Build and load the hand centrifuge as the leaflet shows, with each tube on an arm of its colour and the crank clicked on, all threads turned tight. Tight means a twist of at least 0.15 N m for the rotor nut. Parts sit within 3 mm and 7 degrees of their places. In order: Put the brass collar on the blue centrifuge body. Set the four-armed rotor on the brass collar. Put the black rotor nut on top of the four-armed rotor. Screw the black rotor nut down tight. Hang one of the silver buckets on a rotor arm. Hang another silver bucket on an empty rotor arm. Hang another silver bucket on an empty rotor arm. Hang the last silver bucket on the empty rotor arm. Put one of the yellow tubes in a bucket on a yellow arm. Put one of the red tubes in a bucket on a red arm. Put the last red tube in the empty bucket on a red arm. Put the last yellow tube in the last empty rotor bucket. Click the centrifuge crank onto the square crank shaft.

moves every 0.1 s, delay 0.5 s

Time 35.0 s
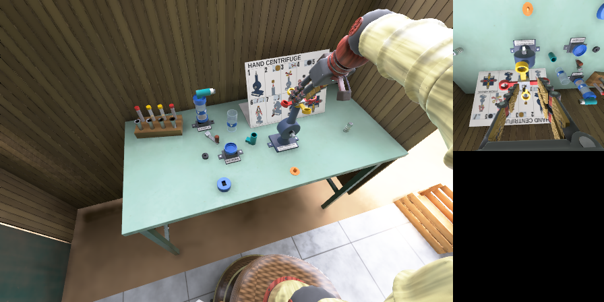C554 R563606383488590542404500473044e552530253

R453520486494498499500
R453523488494498499500
R453525490494498499500
R454526492494498499500
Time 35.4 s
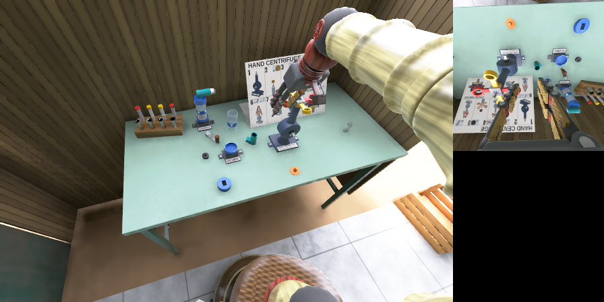C554 R544608373491594534404501472044e549529247

R455527494494499499500
R456529496494499499500
R456530498494498499500
R458532500494498500500
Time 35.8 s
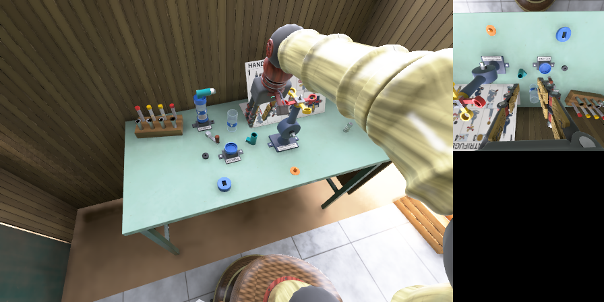C554 R523618368494597525405502469044e546530249

R459533501494498500500
R461535503494499499500
R463536504494499499500
R468537505495498499500
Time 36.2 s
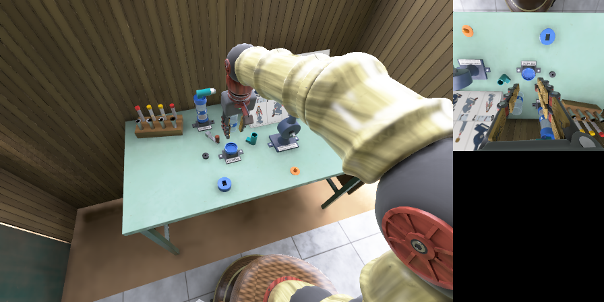C554 R504631366497599516405502467044e541532259

R474536505496498500500
R484529503497499500500
R494520500
R499509499500500501500
